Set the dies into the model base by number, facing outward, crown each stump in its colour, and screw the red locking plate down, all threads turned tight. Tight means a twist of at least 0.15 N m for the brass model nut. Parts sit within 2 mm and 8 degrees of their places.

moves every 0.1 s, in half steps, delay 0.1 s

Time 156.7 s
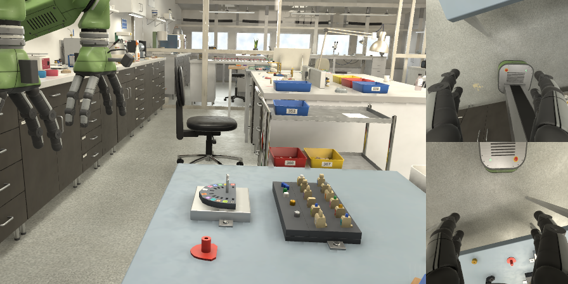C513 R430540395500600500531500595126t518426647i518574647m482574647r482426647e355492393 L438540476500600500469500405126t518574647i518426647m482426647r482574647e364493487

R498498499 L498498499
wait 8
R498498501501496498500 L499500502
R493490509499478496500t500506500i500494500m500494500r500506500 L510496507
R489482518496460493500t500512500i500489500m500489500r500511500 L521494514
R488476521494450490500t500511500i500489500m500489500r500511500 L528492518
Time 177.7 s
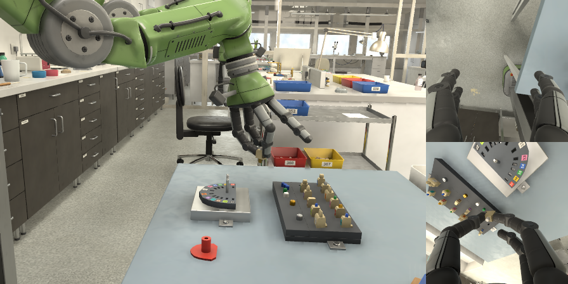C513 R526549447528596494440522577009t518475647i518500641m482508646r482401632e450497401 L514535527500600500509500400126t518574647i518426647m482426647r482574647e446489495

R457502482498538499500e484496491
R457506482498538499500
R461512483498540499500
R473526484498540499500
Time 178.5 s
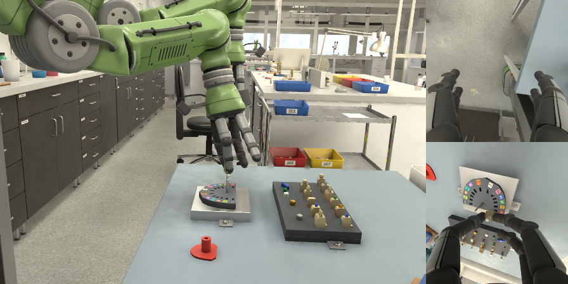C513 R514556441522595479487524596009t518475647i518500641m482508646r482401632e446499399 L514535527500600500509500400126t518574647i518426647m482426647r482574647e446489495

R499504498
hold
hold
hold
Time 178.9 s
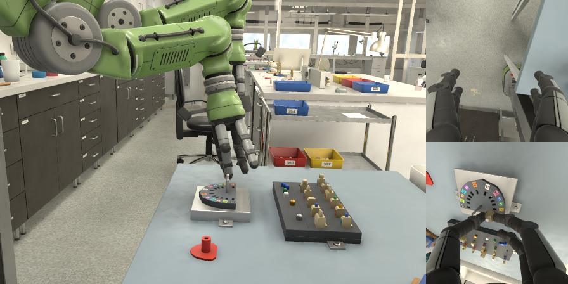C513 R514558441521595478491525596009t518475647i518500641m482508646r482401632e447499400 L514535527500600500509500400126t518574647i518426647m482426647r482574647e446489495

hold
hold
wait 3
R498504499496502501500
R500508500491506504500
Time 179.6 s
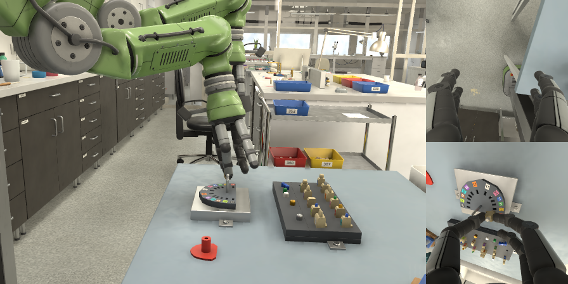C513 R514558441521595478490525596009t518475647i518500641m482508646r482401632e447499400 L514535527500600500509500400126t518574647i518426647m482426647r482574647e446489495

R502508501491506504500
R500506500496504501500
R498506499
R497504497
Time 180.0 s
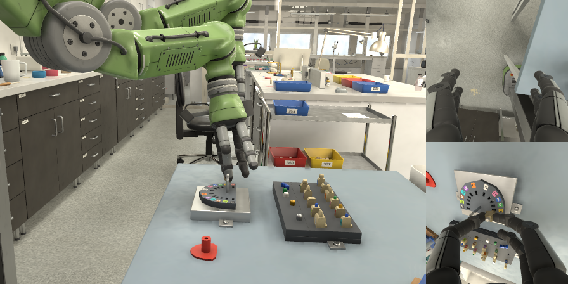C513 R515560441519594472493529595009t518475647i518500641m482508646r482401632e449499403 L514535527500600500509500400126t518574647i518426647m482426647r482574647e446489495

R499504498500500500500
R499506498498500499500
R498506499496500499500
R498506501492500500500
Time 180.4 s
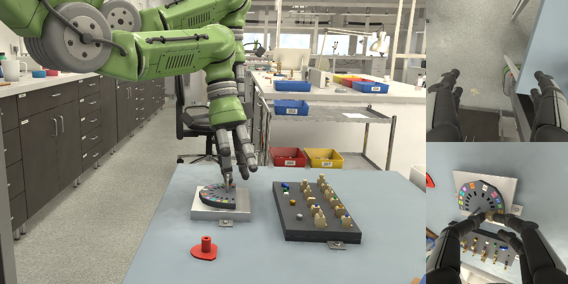C513 R515561441519594471493530595009t518475647i518500641m482508646r482401632e450499403 L514535527500600500509500400126t518574647i518426647m482426647r482574647e446489495

R498506501492500500500
R498504501494500498500
hold
hold
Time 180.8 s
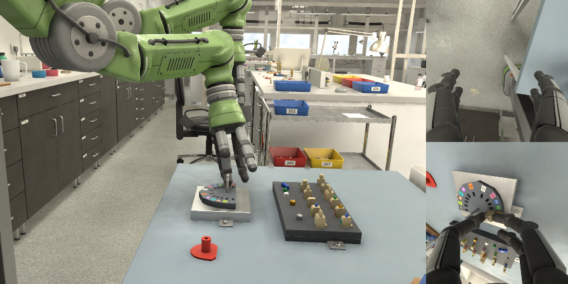C513 R515563442519592467494535593009t518475647i518500641m482508646r482401632e451499405 L514535527500600500509500400126t518574647i518426647m482426647r482574647e446489495

hold
Rt500491500i500505504r500499499
Rt500487499i500507504
Rt500484499i500508505
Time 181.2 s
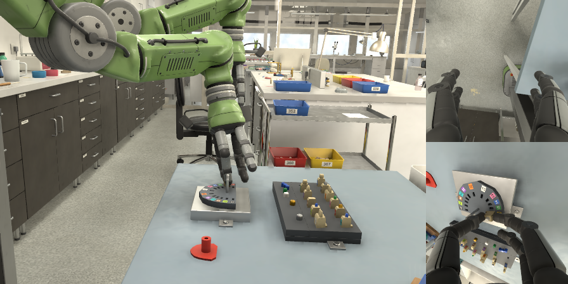C513 R515562442520592467494535593014t518471647i518501642m482508646r482400632e451499405 L514535527500600500509500400126t518574647i518426647m482426647r482574647e446489495

Rt500495500i500504502r500501500
Rt500503501i500499500
R499500496t500505501i500498499
Ri500496498
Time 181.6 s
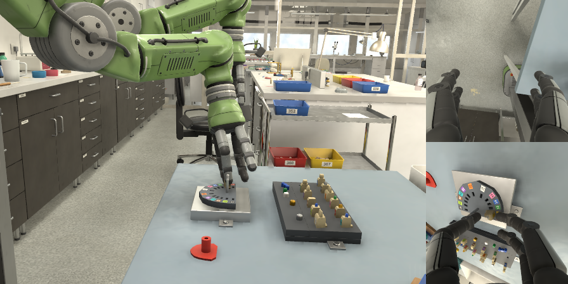C513 R515562442520592467494535593024t518466646i518505645m482508646r482402632e451499405 L514535527500600500509500400126t518574647i518426647m482426647r482574647e446489495

Ri500498499
hold
Ri500501500
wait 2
R499478498i500501501
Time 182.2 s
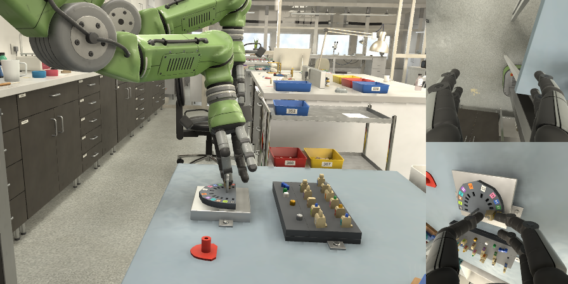C513 R515563442520592467494535593018t518469647i518504644m482508646r482401632e451499405 L514535527500600500509500400126t518574647i518426647m482426647r482574647e446489495

R499458498500498500500
R502450501501486502500
R506456500501474502500
R516466501503466503500
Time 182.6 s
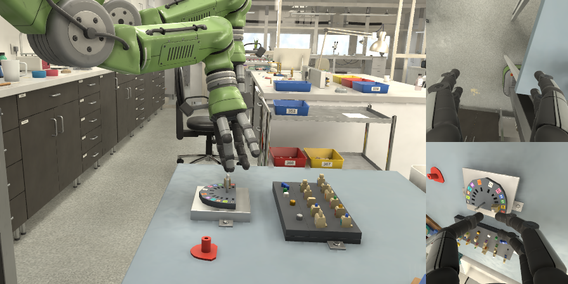C513 R515555442521593469487534593019t518469647i518505644m482508646r482401632e450497405 L514535527500600500509500400126t518574647i518426647m482426647r482574647e446489495

R527476501503462503500
R533488501503460503500
R535496502504460501500
R535500500506460502500
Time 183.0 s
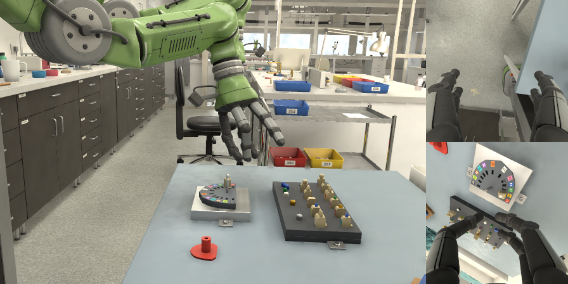C513 R521551443526594477462532587019t518469647i518505644m482508646r482401632e450496403 L514535527500600500509500400126t518574647i518426647m482426647r482574647e446489495

R535498502505460504500
R534500499503460503500
R534500499504460501500
R534500499506458502500
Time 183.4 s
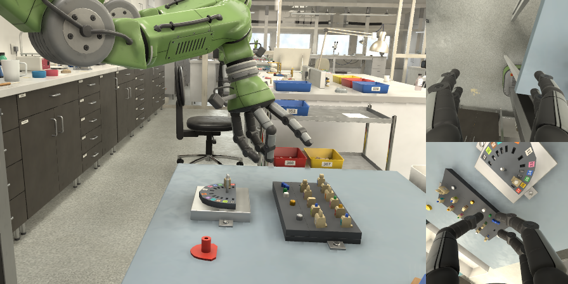C513 R529551443529595488438528573019t518469647i518505644m482508646r482401632e451496402 L514535527500600500509500400126t518574647i518426647m482426647r482574647e446489495

R534498499506460502500
R534500499504460501500
R534500499504460501500
R534498499505460504500
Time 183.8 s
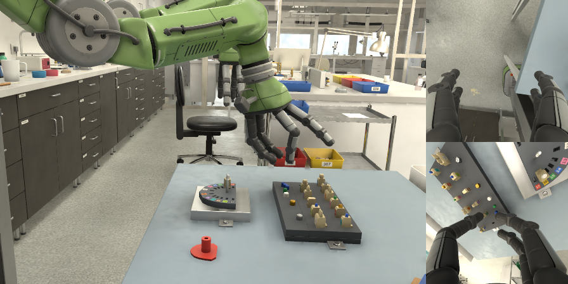C513 R536552444529596499419525553019t518469647i518505644m482508646r482401632e454496400 L514535527500600500509500400126t518574647i518426647m482426647r482574647e446489495

R532500499505460504500
R530504498504460501500
R528512497504460501500
R521520498506460502500
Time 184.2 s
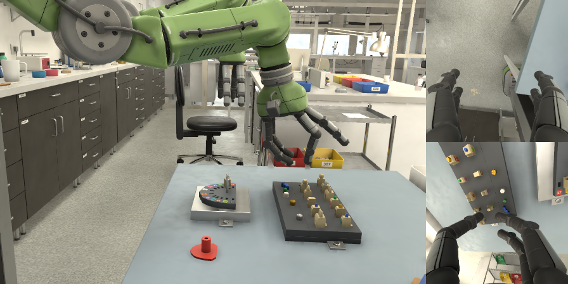C513 R543552444526596510407522529019t518469647i518505644m482508646r482401632e459495400 L514535527500600500509500400126t518574647i518426647m482426647r482574647e446489495

R511530497505462504500
R503540497502474501500
R501544498502486501500
R497542497
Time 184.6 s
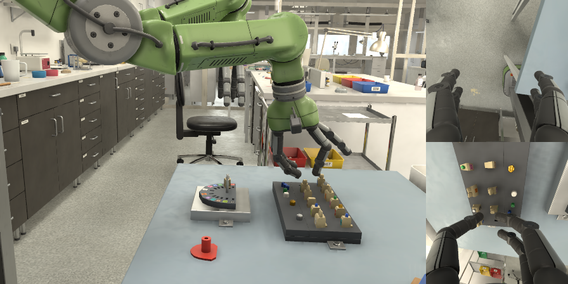C513 R545559444521596517402520507019t518469647i518505644m482508646r482401632e463495400 L514535527500600500509500400126t518574647i518426647m482426647r482574647e446489494

R499530498
hold
R498504499
hold
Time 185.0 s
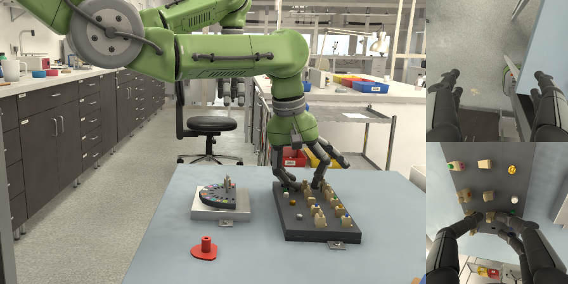C513 R545565444520596518402519507019t518469647i518505644m482508646r482401632e463497400 L514535527500600500509500400126t518574647i518426647m482426647r482574647e446489494

hold
Rt500506500i500498498
Ri500495496
hold
Rt500503500i500496497
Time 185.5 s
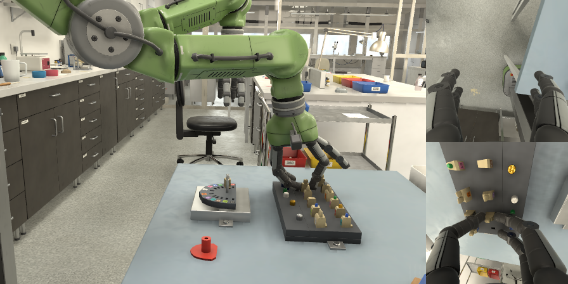C513 R545565444520596518402519507012t518474647i518502642m482508646r482401632e463497400 L514535527500600500509500400126t518574647i518426647m482426647r482574647e446489494

Rt500504499i500494496
Rt500507499i500493495
Rt500508499i500492495
Rt500510498i500491495
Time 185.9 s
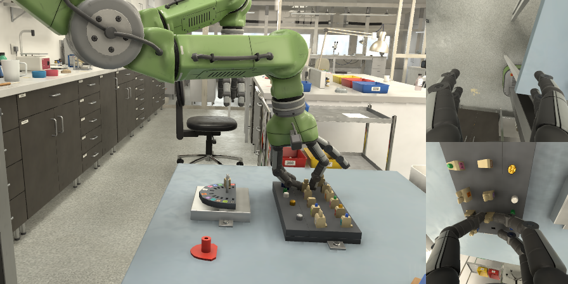C513 R545565444520596518402519507010t518474647i518500640m482508646r482401632e463497400 L514535527500600500509500400126t518574647i518426647m482426647r482574647e446489494

Rt500510497i500490495
Rt500511496
hold
hold
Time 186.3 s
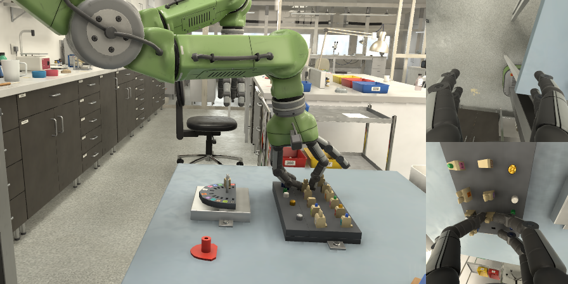C513 R545565444520596518402519507009t518476647i518501641m482508646r482401632e463497400 L514535527500600500509500400126t518574647i518426647m482426647r482574647e446489494

R499482498
R499464498
R500448500501510498500e498482501
R498442501499522498500t500499500i500497498
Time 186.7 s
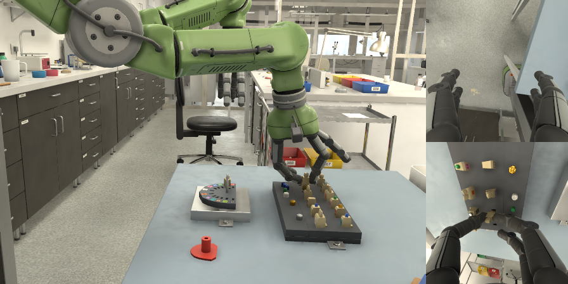C513 R545561444520596518402519507009t518476646i518501641m482508646r482401632e463496400 L514535527500600500509500400126t518574647i518426647m482426647r482574647e446489494

R489444501498530499500i500495498
R479454502500536500500t500499500i500494497
R465470500500538500500t500501500i500493497
R455484498498540499500t500504499
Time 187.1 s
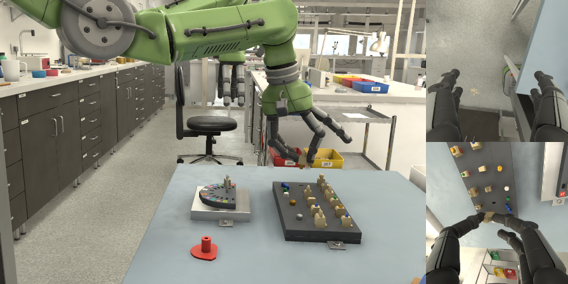C513 R543550445525596513406521529011t518473647i518499640m482508646r482401632e460494400 L514535527500600500509500400126t518574647i518426647m482426647r482574647e446489494

R449496498498540499500t500508499i500494497
R449500498498538499500
R449500496499538498500
R449500496499538498500t500504499i500501500
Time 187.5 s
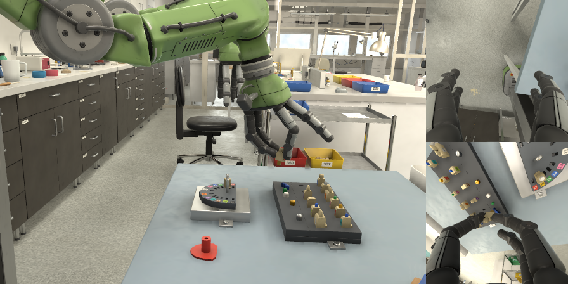C513 R533549444528596504418522553009t518474648i518499641m482508646r482401632e452496399 L514535527500600500509500400126t518574647i518426647m482426647r482574647e446489495

R449500496500540500500t500506497
R449500496500540500500t500507496i500500499
R449500496498538499500t500508496i500498498
R450500494498538499500i500494496
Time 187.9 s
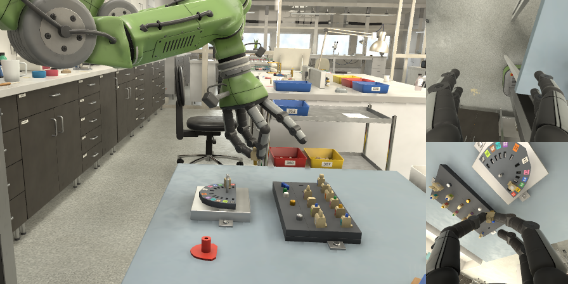C513 R523549443529595496437523574011t518476645i518503642m482508646r482401632e446497397 L514535527500600500509500400126t518574647i518426647m482426647r482574647e446489495

R450500494500538500500t500505499i500490494
R452504495500540500500
R460518493498538499500
R473528494498534499500
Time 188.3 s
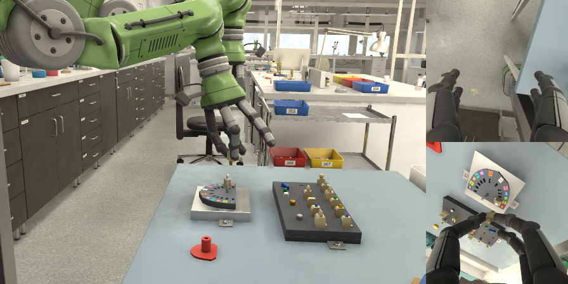C513 R513550442528595487459524588009t518476646i518501640m482508646r482401632e442498395 L514535527500600500509500400126t518574647i518426647m482426647r482574647e446489495

R485532496500526500500
R496526499500516500500
R499514498
R499504498
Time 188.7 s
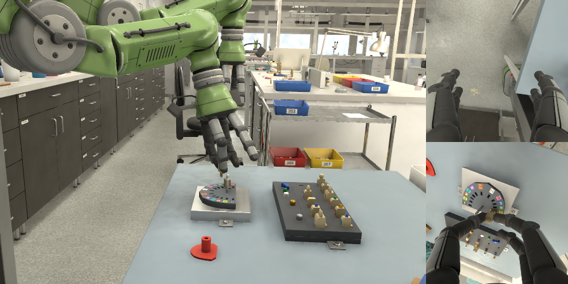C513 R511556442526595482474525593009t518476646i518501640m482508646r482401632e442499396 L514535527500600500509500400126t518574647i518426647m482426647r482574647e446489495

hold
hold
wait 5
R499500498500502500500
R499506498499506498500
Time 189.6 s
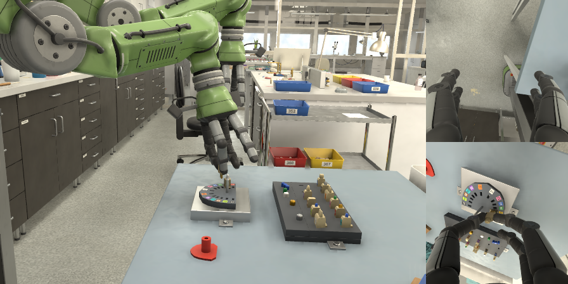C513 R511556442525595482474524593009t518476646i518501640m482508646r482401632e443499396 L514535527500600500509500400126t518574647i518426647m482426647r482574647e446489495

R501510498499506498500
R501510498
R501510498500502500500
R499510498
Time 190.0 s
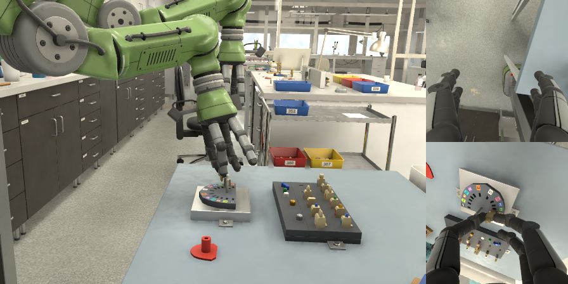C513 R511558442526595481477525594009t518476646i518501640m482508646r482401632e443500396 L514535527500600500509500400126t518574647i518426647m482426647r482574647e446489495

R499506498
R501504498
R501504498
R501504498
